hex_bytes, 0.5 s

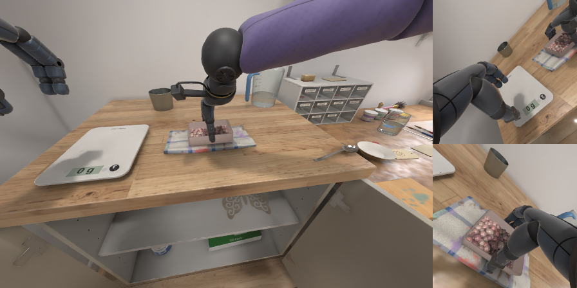R -18 197 351, 0 100 1, -15 0 99, 76, tips 16 -9 105, 26 82 107, 7 82 107. L -258 59 203, -1 100 0, 6 0 -100, 60, tips 17 -2 106, 26 -78 107, 7 -78 107. Head -9 36. Camera 235, 0 58 81, 100 0 0

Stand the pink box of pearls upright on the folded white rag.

80A80788C80080080044C80080080080080080080080080080080080080080080045A800800800800800800800800800800800
